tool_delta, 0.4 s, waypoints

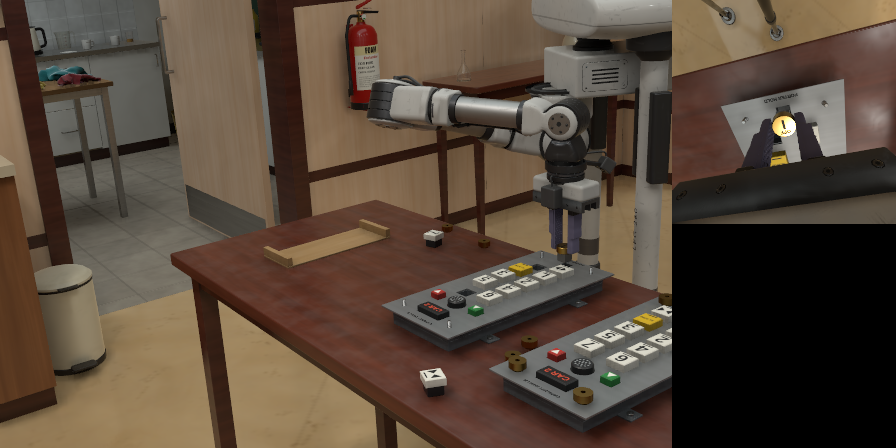R 367 511 1389, 0 100 1, 55 1 -84, 27. Base. Camera 585, -2 30 95, 100 8 0

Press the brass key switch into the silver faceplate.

R501501513500500500490 B500500500
